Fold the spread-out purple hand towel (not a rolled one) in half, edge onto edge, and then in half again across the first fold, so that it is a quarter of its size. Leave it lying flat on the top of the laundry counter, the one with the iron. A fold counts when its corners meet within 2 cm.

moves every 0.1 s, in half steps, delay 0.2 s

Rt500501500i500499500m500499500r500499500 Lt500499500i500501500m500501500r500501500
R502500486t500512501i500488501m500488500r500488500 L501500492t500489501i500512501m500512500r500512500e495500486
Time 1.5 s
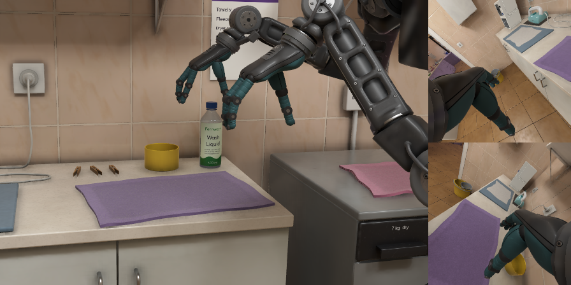C513 R496558630500600500403500474096t515488623i521606624m504606625r487607622e603540648 L522549516499600500596501527096t515512623i521394624m504394625r487393622e594563475

R505500462t500512501i500486501 L502502479t500488501i500514501r500512500e495500469
R508502433500502500500t500514501i500487500m500488500r500489500 L502506462500502500500t500486501i500513500m500512500r500511500e498502452
R511502409t500513500i500488500m500488500r500488500 L504506448500504500500t500487500i500512500m500512500r500512500e502504442
R512502393500504500500t500512500i500488500m500488500r500488500 L504508440t500488500i500512500m500512500r500512500e511506443
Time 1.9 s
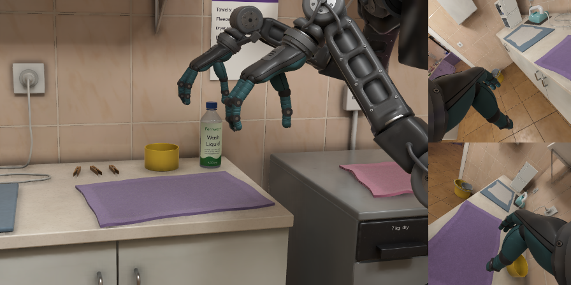C513 R497558624500600500403500474079t515499624i521593625m504595625r487595622e603540647 L523550513499600500596501527080t515501624i521407625m504405625r488404622e593563471

R514504389t500512500i500488500m500488500r500489500 L506510439500502500500t500488500i500512500m500512500r500512500
R515504391500502500500t500511500i500490500m500488500r500488500 L506512439500502500500t500489500i500510500m500512500r500512500
R514504392i500495500m500495500r500495500 L506510439499504498500t500492500i500505500m500505500r500505500
R512502390499502498500t500502500i500497500m500495500r500495500 L504510440t500498500i500503500m500505500r500505500
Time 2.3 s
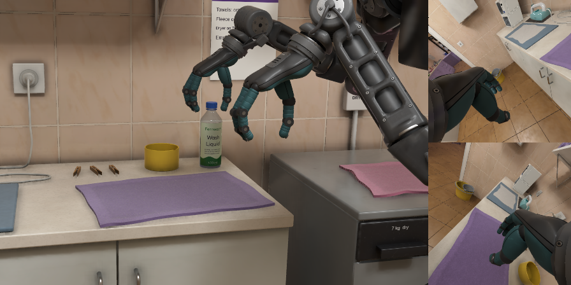C513 R500559602500600501403500476049t515514625i521578625m504580625r488581622e600541647 L524552500499600500597501525050t515486625i521422625m504420625r488419622e596564460

R512502390t500499500m500499500r500497500 L506512439500502500500t500502500i500501500m500501500e523496436
R512504390498502501500t500506499i500495499m500496499 L506514439500504500500t500494499i500505499m500504499e524492426
R514506389498504501500t500501500i500499500m500499500e424532459 L505512438t500499500i500501500m500501500e529494440
R514504389t501508499i500496500m500497500e424544439 L506514439502502499500t500492499i500504500m500503500
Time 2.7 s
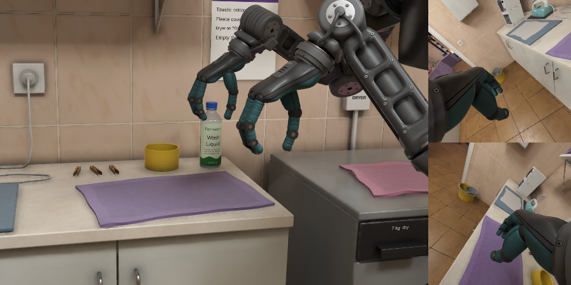C513 R503560578500600501403500478040t515519625i521573625m504574625r488574622e587542646 L525554487499600500597501523041t515482625i521427625m504426625r488426622e602565449

R514504389t500499500i500502500m500500501 L506514439502502499500t500501500i500498500m500500501
R514506389499502498500t500498500i500502500 L506514439500504500500i500498500
R514506389m500501500 L506516439m500499500
R514506389500502500500 L506516439500502500500
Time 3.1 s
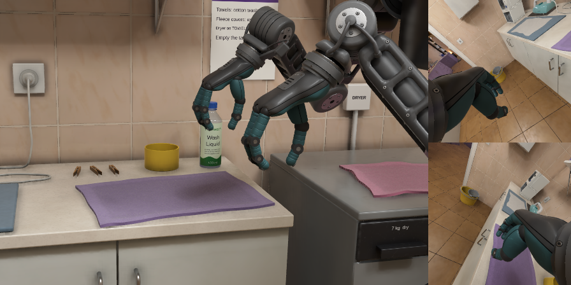C513 R506561554500600500402500480033t515523624i521571625m504572626r488574622e572550634 L526557474500600500598500521034t515477624i521429625m504428626r488426622e609564439

R514506389 L506516439500502500500
R514506389 L506516439500502500500
R514506392499502498500 L506516439500504500500
R512504407 L504514448
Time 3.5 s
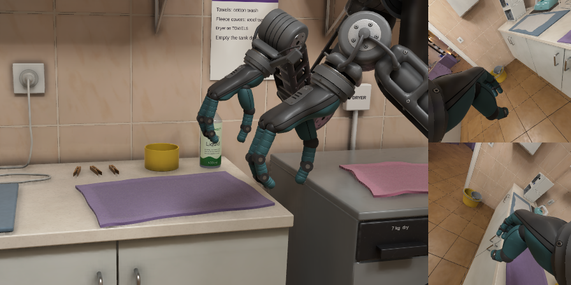C513 R509562530500600501402500481037t515521624i521573625m504573625r488574622e560558612 L528560461500600500598500519037t515479624i521427625m504427625r488426622e618563431

R509502430 L503510463
R504502460 L503508480
L500504493
hold
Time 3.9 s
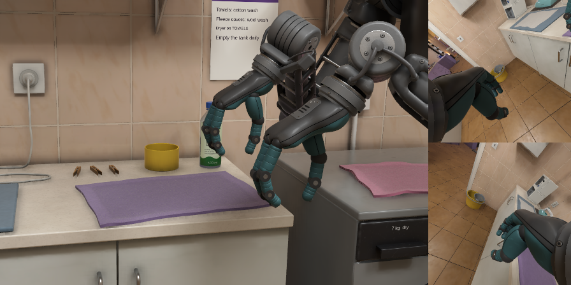C513 R512563512500600500402500483037t515521624i521573625m504573625r488574622e556561592 L529563451500600500599500517037t515479624i521427625m504427625r488426622e627560426

hold
R500500500
B501500498
B502500492
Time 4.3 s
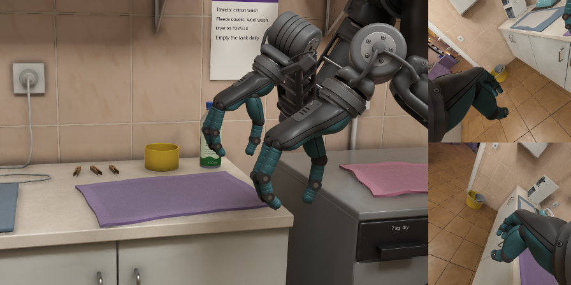C513 R512563512500600500402500482037t515521624i521573625m504573625r488574622e556561592 L529563450500600500599500517037t515479624i521427625m504427625r488426622e627560426

B504500484
B506500476
B508500468
B510500461
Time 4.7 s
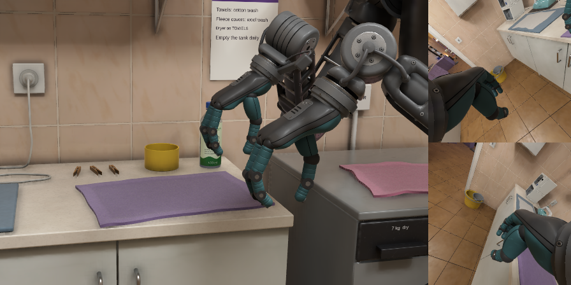C513 R510563515500600500401500486037t515521624i521573625m504573625r488574622e556561593 L525563453500600500599500514037t515479624i521427625m504427625r488426622e623560425

B512501454
B513502447
B515502441
B517503435
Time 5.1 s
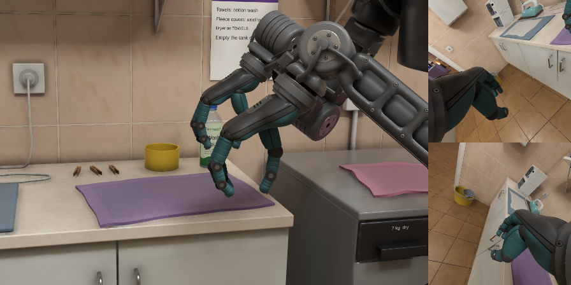C513 R505563527500600500400500498037t515521624i521573625m504573625r488574622e560561598 L512563464500600500600500502037t515479624i521427625m504427625r488426622e608560424

B519504431
B520506427
B521508423
B522509419
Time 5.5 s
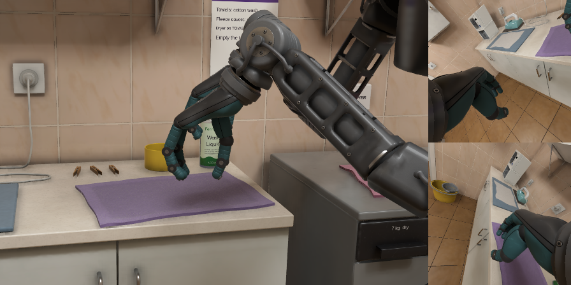C513 R500563546500600500402500518037t515521624i521573625m504573625r488574622e568561606 L495563483500600500598500482037t515479624i521427625m504427625r488426622e582560426

B522510418
B522512417
B521513416
B520514416
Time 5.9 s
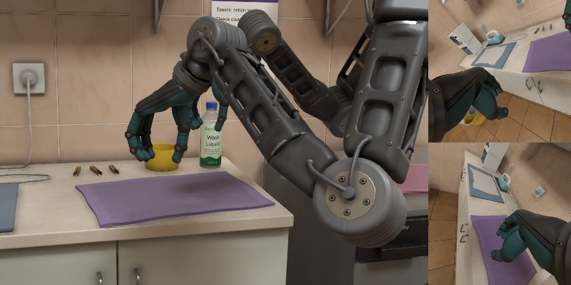C513 R499563569500600500409500541037t515521624i521573625m504573625r488574622e579561610 L478563508500600500591500459037t515479624i521427625m504427625r488426622e549560432

B518515417
B517516419
B515517422
B513517426
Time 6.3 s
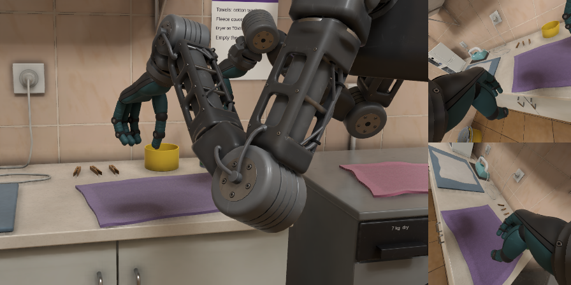C513 R504563591500600499424501565037t515521624i521573625m504573625r488574622e594561608 L468563539500600500576500435037t515479624i521427625m504427625r488426622e511560448

B512515429
B510514434
L501500502500500500500 B508514439
B506513445
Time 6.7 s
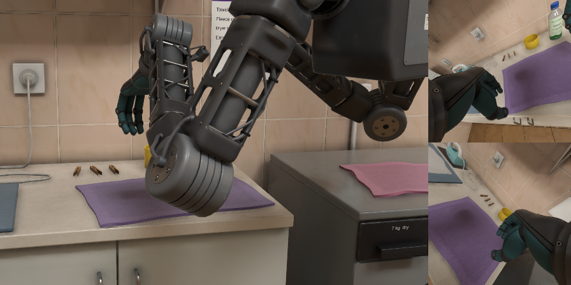C513 R512563603500600499437501578037t515521624i521573625m504573625r488574622e602561603 L467563559500600500562500422037t515479624i521427625m504427625r488426622e494560459

B505511452
B504509459
B503508466
B502506473
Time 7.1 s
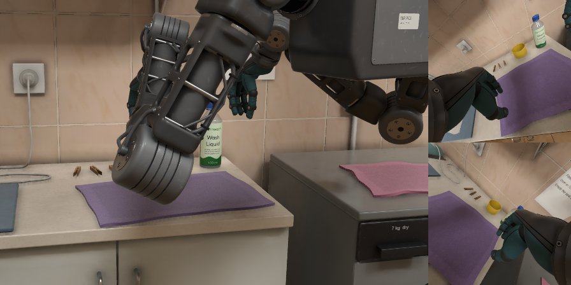C513 R521563610500600499450501587037t515521624i521573625m504573625r488574622e611561596 L469563574500600500549500413037t515479624i521427625m504427625r488426622e480560472

B501504481
B501503490
hold
hold
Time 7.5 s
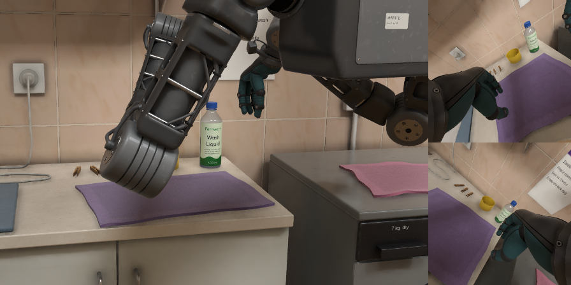C513 R526563613500600500457500590037t515521624i521573625m504573625r488574622e615561592 L472563580500600500543500410037t515479624i521427625m504427625r488426622e474560479

hold
hold
R500500500
hold
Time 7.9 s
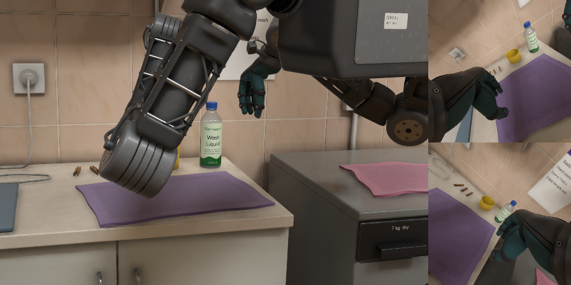C513 R526563613500600500457501590037t515521624i521573625m504573625r488574622e615561592 L471563580500600500543500410037t515479624i521427625m504427625r488426622e473560480

hold
R493502515 L484502512
R485506530 L461506525
R476510549 L439512541
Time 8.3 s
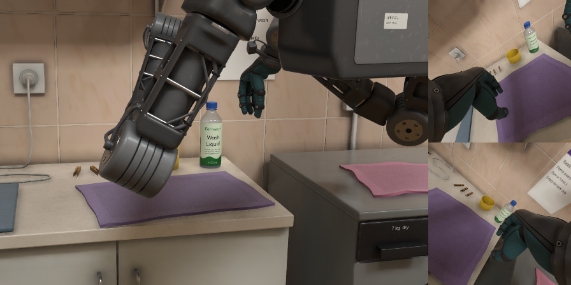C513 R526563613500600500457501590037t515521624i521573625m504573625r488574622e615561592 L471563581500600500542500409037t515479624i521427625m504427625r488426622e473560480

R471516560 L426518551
R471522565 L419522555
R469526567 L418524557
R468530565 L421530554
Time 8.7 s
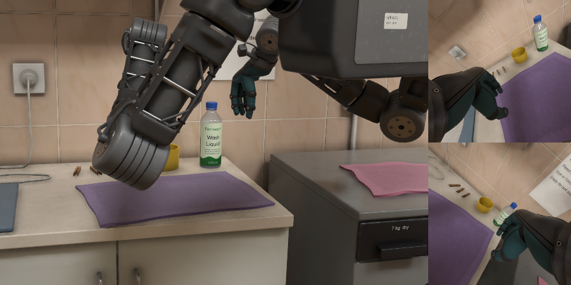C513 R520567626501600499457501590037t515521624i521573625m504573625r488574622e611559595 L455567591500600500542500409037t515479624i521427625m504427625r488426622e469558487

R469536564 L424536555
R470542561 L430544553
R473550559501500502500e489490513 L437552550501498502500
R476556552e491492511 L445558544
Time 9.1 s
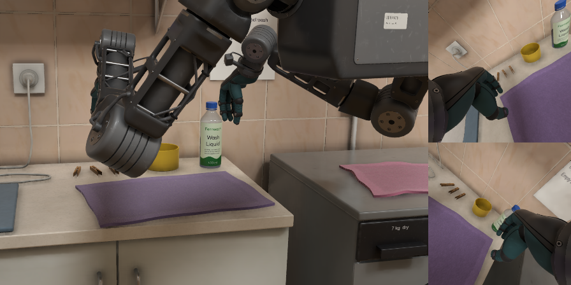C513 R514573638501600499457501590037t515521624i521573625m504573625r488574622e608557597 L440573601500600500542499409037t515479624i521427625m504427625r488426622e466556494

R480562544 L456564539
R482566537 L464568533
R483572532e494492509 L468572528
R487576527e499488516 L476576525
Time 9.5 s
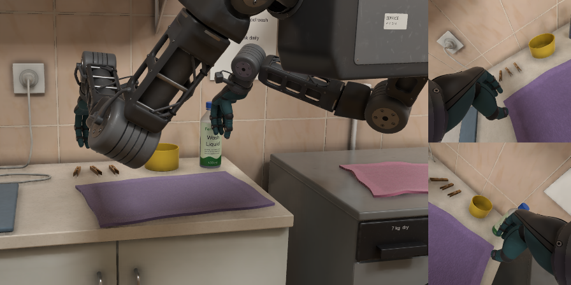C513 R509586649500600499457501590037t515521624i521573625m504573625r488574622e605556599 L429586611500600500543499410037t515479624i521427625m504427625r488426622e465555503

R492576523e496492508 L482576520
R493562515 L489562513
R496544505 L493544505
R498522501 L498522501
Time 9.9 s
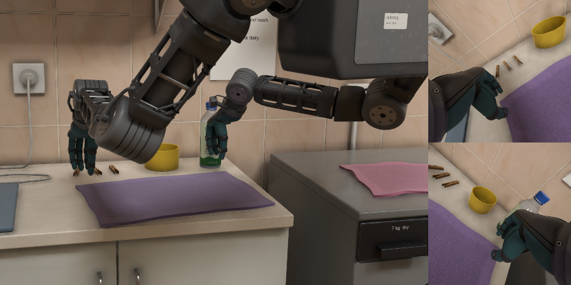C513 R506602654501600500457500590037t515521624i521573625m504573625r488574622e603554601 L424602616500600500543500410037t515479624i521427625m504427625r488426622e466554509

hold
hold
L500500500
R500502500 L500502500
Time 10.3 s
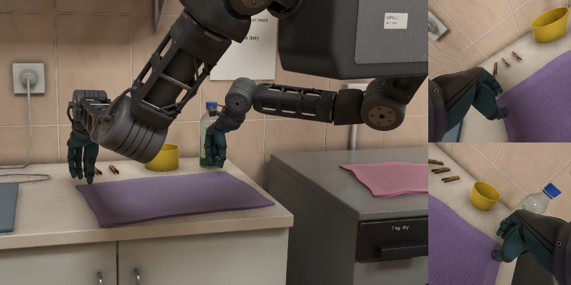C513 R506606655500600500457500590037t515521624i521573625m504573625r488574622e602554600 L424606616500600500543500410037t515479624i521427625m504427625r488426622e467555510

R501508502 L498510504
R503516500 L497516507
R503520500500502500500 L497520510
R504522499 L495522511
R503520500 L495520511502500499500
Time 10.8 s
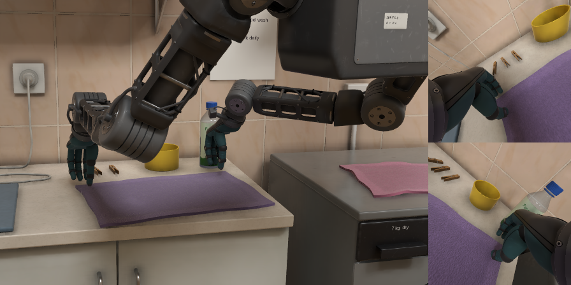C513 R506608655500600500457500590037t515521624i521573625m504573625r488574622e602554600 L423608617500600500543500410037t515479624i521427625m504427625r488426622e468554511

R503516500501502502500 L497516507
R500510500 L500512503
R502508499
R500506500 L500510497t500496500
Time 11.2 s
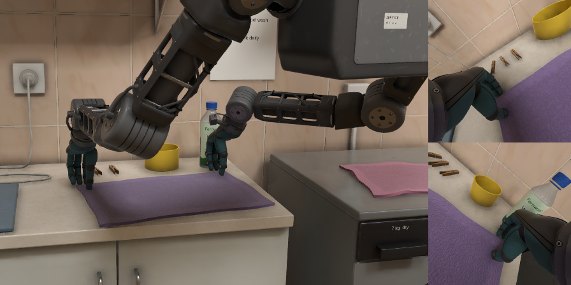C513 R507612655500600500458500591037t515521624i521573625m504573625r488574622e602555599 L422611619500600501543500410039t515481624i521427625m504427625r488426622e468554514

R502506499
L502508496t501495500
Lt501494500
Lt501494500
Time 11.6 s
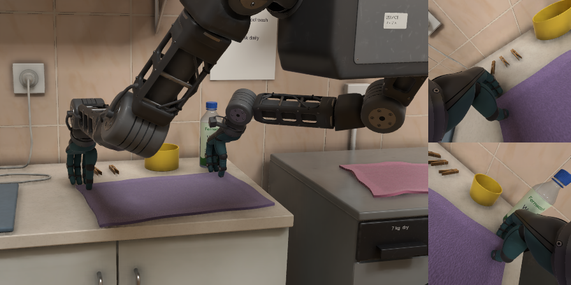C513 R507613655499600500458500591037t515520624i521573625m504573625r488574622e602555598 L422611619501600500543500410040t515483624i521427625m504427625r488426622e468553515

hold
Rt500500501 Lt501495500
Rt500505501i500496500m500495500r500495500 Lt501493500i500504500m500505500r500505500
R503504500t500505500 Lt500494500
R503506500t500506500i500496500m500495500r500494500 L500508497t500494500i500504500m500505500r500505500
Rt500507499i500496500m500495499r500494500 Lt500500499i500504500m500505500r500505500
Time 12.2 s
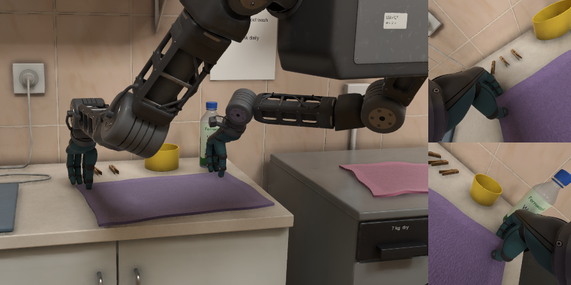C513 R506613655499600500458500591034t515522625i521571625m504570626r488571622e602555599 L422611619501600500543500410034t515478625i521429625m504430625r488429622e468554515

Ri500496500m500495500r500494500 L500506497t500501500i500504500m500505500r500505500
Rt500506500i500496500m500495500r500494500 Li500504500m500505500r500505500
Ri500496500m500495500r500494500 Li500504500m500506500r500505500
Rt500505500i500496500m500495500r500494500 Li500504500m500505500r500505500
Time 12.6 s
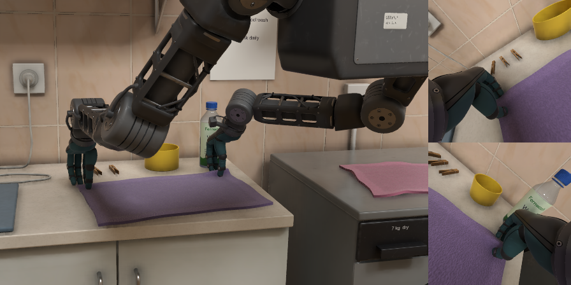C513 R506613655499600500458500591023t515527624i521566625m504564625r488563622e602555599 L422611619501600500543500410027t515477624i521434625m504436626r488435622e468553515

Rt501506500i500495500m500495500r500494500 Li500505500m500506500r500505500
Rt501507499i500495500m500495500r500494500 Li500505500m500506500r500506500
Rt500507499i500495500m500495500r500494500 L501508494i500505500m500506500r500506500
Rt500507500i500495500m500495500r500494500 Li500505500m500506500r500506500
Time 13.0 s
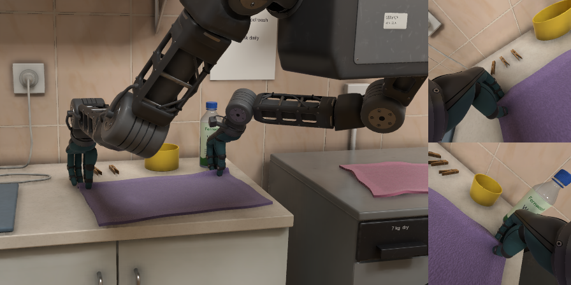C513 R506613655499600500458500591013t515531625i521560625m504558625r488556622e602555599 L422611619500600501543500410021t515478625i521440625m504443626r488441622e468554515

Rt500505500i500495500m500495500r500494499 Li500505500m500506500r500506500
Rt500506500i500494500m500494500 Li500505500m500506499r500506500
R504508499t500501499i500494499m500493499 Li500506500r500505500
Ri500492499r500499500 L502508496i500506499
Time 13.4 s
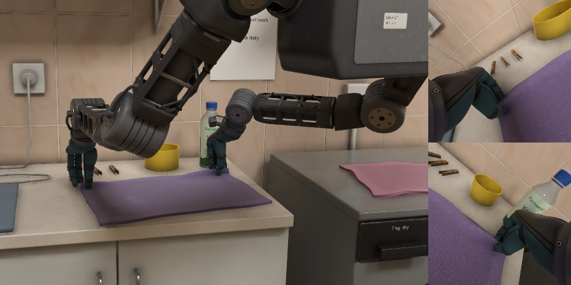C513 R506613655499600500458500591004t515535625i521555626m504553626r487549622e602555599 L422611619500600501543500410014t515477625i521445626m504450626r487449622e468554514

Rt501513497m500495498 Lt500496500
R505508497t503529489i498486494m501492495 Lt502479495i499509496m500505498
Rt505543479i497479489m501488492 Lt504464488i498516492m501509495
Rt507546475i498475487m502486491 Lt505458480i498521488m501511493
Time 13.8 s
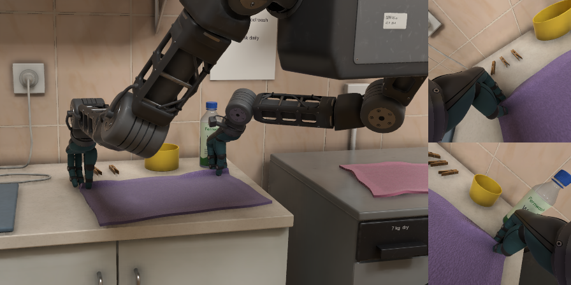C513 R506613655499600500458499591003t515533626i522552626m504551627r487547622e602555599 L422611620500600501543500410010t515477625i521451625m504453625r487453622e468554514

Lt505461481
Li497521488
R504506499 Lt505462481i498522488
Lt505462481
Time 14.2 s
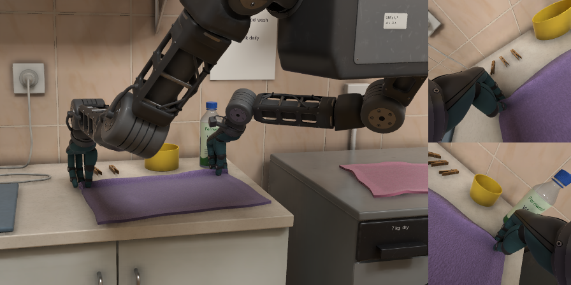C513 R506613655499600500458499591001t514536625i521552626m501552627r487547622e602555599 L422611619500600501543500410000t515468623i520453624m505455624r487453622e468554514

Lt505461481i497523488
R504504499 L501504494i497523487
R507490495502500499500 L503490490
R510472486 L506472484501500502500t505460480
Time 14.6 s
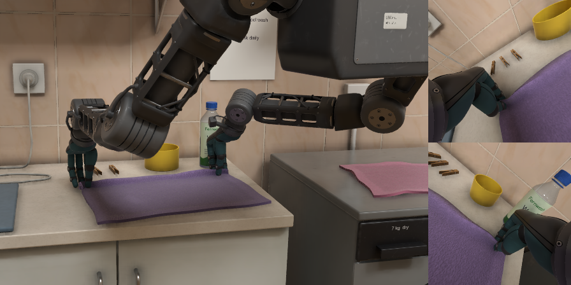C513 R506613655499600500458499591001t514536625i521552626m501552627r487547622e602555599 L422611619500600501543500410000t515468623i521454624m505455624r487453622e468554514

R512452472506500501500 L509450471505500504500
R515440460508500501500 L514438458506502505500
R520442446510500503500 L520442442509502506500
R525452438512500503500 L523452432511500505500
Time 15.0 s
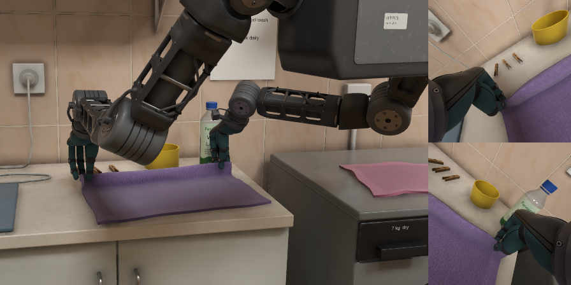C513 R508605651499600503458496591001t514536625i521553626m501552626r487547622e605556598 L424603615498600503543503410000t516467624i521453625m505455625r487453622e468555509

R529464430513500505500 L525464425513500505500
R528474426513500505500e549516475 L526472423513500505500
R530486425512500506500 L528484419513500505500
R530498425511500505500t507544475 L528496419511500505500
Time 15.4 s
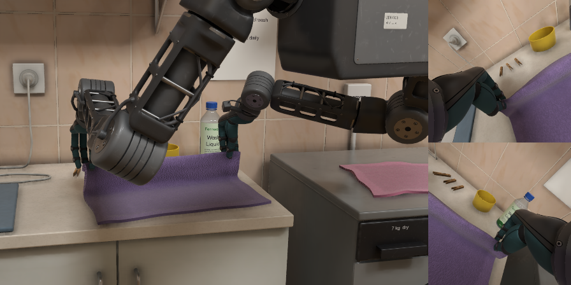C513 R513595637495599512458487590001t514536625i521553626m501552627r487547622e614560594 L429594601494599512542513410000t516467624i521453625m505455625r487453622e469558490

R528512423510500503500 L527510417508500504500
R528518429508502501500 L523518422508500504500
R522520445506502501500 L519520440507500503500
R514518465504500502500e520502486 L512518459
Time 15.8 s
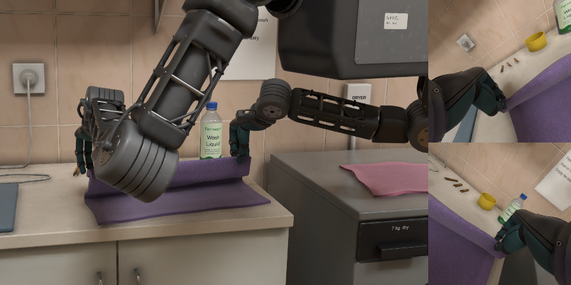C513 R520596619491597521459477588001t514537625i521553626m501552627r487547622e626564584 L436594582490597520541523412000t516467624i521453625m505454625r487453622e476557464

R507510485 L503510480
hold
hold
hold
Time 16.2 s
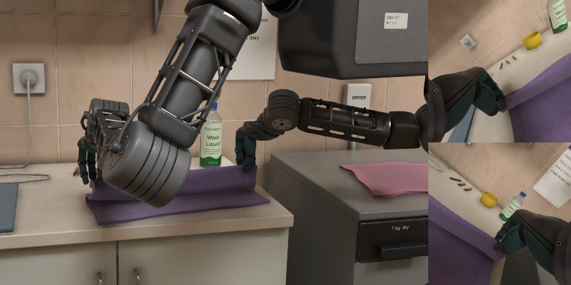C513 R522598614490597523459475588001t514537625i521553626m501552627r487547622e628565582 L438596576490597522541524412000t516467624i521453625m505454625r487453622e479556457

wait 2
R502504496508500504500 L500504490508500504500
R505508487517500507500 L503510480519500509500
R510516476521500509500 L508518470524500510500
R511520475525502511500 L506522467527500510500
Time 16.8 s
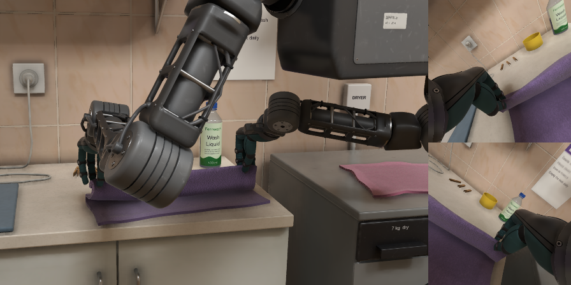C513 R522598614488596527460471587001t514537625i521553626m501552627r487547622e629565582 L438596575488596526541529413000t516467624i521453625m505454625r487453622e480556456

R510524476525502511500 L503524466527500513500
R509528474524500510500 L504528465524500513500
R511530477523500508500 L506532467523498511500
R509532479521500509500 L505532469520498510500
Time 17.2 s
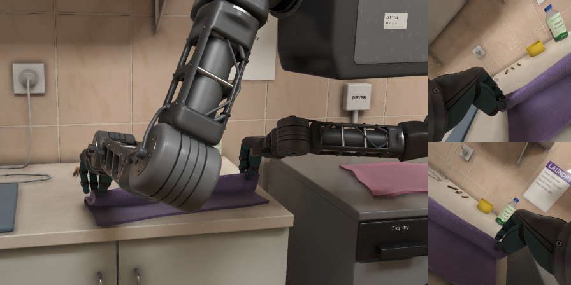C513 R524602608481588542463453580001t514537625i521553626m501553627r487547622e633566577 L440600569480588543537547420000t516466624i521453625m505454625r487453622e490554447

R508528484515500507500 L503528476515500507500
R505522489511500505500 L500522483511500505500
R502512499 L496514491
hold
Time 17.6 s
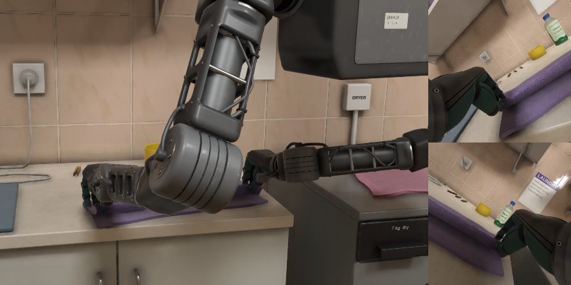C513 R526608603475581553466441573001t514537625i521553626m501553627r487547622e635566573 L442606563475581554534559427000t516466624i521453625m505454625r487453622e497553442

hold
hold
R502492503
R504480502e501498509
R503474498
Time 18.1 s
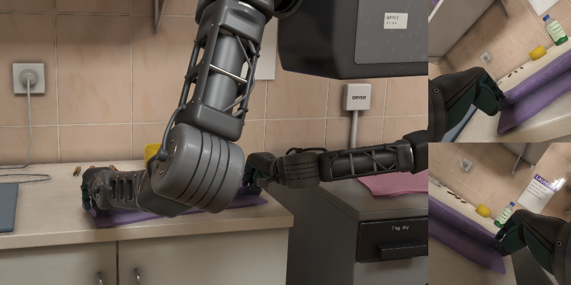C513 R525609603474580555466440572001t514537625i521553626m501553627r487547622e635566572 L442607563474579555534561428000t516466624i521453625m505454625r487453622e497553442

R504476495
R507498490
R506522488
R503530493
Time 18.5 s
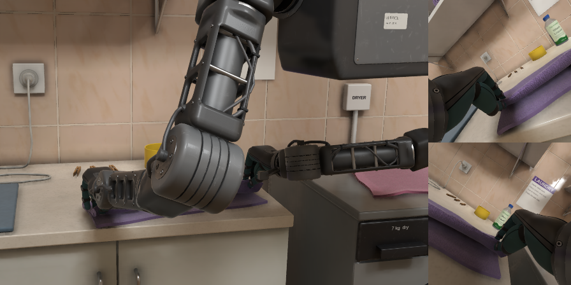C513 R526604602474580554466440572001t514537625i521553626m501553627r487547622e636566573 L442607563474579555534561428000t516466624i521453625m505454625r487453622e497553442

R502524499
R501514502
hold
L497502500
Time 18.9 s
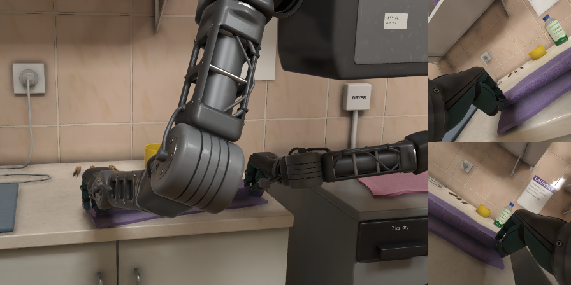C513 R526608599474580555466440572001t514537625i521553626m501553627r487547622e636567571 L441607563474580555534561428000t516466624i521453625m505454625r487453622e497553442

hold
Rt507543476 Lt504462481
Rt505531485i499483492m503491494r500505501 Lt503471488i498514493m500503497r499494500
Rt502507496i500502498m503505498r500511500 Lt500492498i500494500m499487501r500487500
Rt501489500i500512499m502514499r499520500 Lt499508501i500483502m499479501r500480500
Rt501486500i500515499m502514499r500517500 Lt499511501i500481500m499482500r500484500
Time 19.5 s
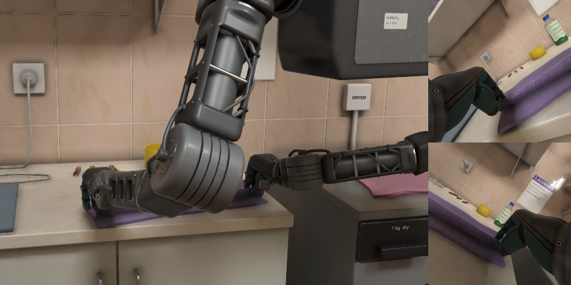C513 R526609599474580555466440572001t514537625i521554626m501553627r487548622e635567571 L442607563474580555534561428000t516466624i521452625m505454625r487452622e497553442

Rt500484501i500514500m501512500r501510500 Lt499514501i499483499m500487500r500490500
Rt500493500i500506500m501505500r501504500 Lt500506500i500493499m500495500
Rt500499500i500501500m500501500 Lt500501500i500499500
R500500500t500496500i500503500m500504500r500506500 L500500500t500503500i500497500m500495500r500495500
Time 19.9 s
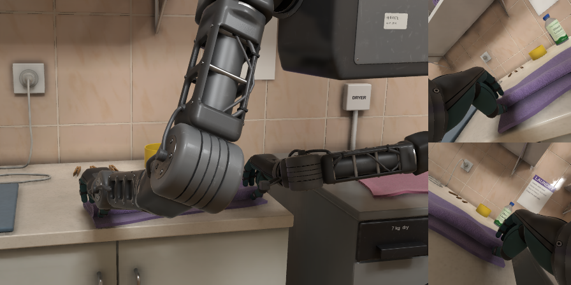C513 R527609600475580555466440572028t515525624i521569625m504569625r487568622e635567571 L441607563474580555534561428027t515475624i521432626m504433625r487432622e497553442

R501492492t500494500i500506500m500506500r500508500 L503490493t500506500i500494500m500493500r500493500
R506480484 L506476484
R508462477 L509460479
R510448480 L510448480500502500500
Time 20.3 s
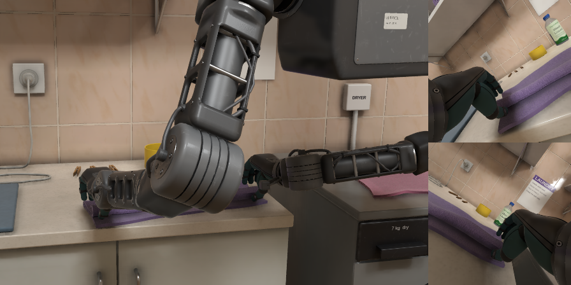C513 R527607599475580555466440572040t515519624i521575625m504575625r488575622e636567571 L441605562474579555534561428040t515480624i521425625m504425625r487425622e498552440

R511448492496500498500e513496505 L510452490497510502500
R512454506492500496500e514494512 L514464502491518504500
R516460523488500494500e520490518 L527474517486526505500
R526464536485500493500e526486523 L544480527483532504500
